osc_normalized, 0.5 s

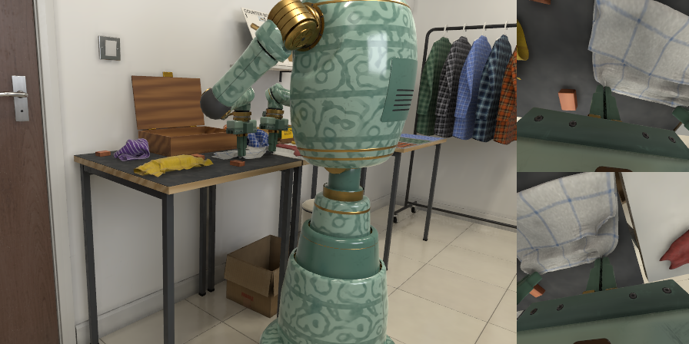R 391 -118 837, -5 11 -99, -19 -98 -10, 2. L 410 36 833, -4 0 -100, -7 -100 1, 2. Base. Camera -597 1108 1094, 64 -74 -22, -75 -66 4

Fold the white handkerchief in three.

[0.175, -0.026, 0.137, 0.004, 0.127, 0.014, 0.94, 0.192, -0.015, 0.177, -0.006, 0.109, -0.050, 0.94, 0.000, 0.000, 0.000]
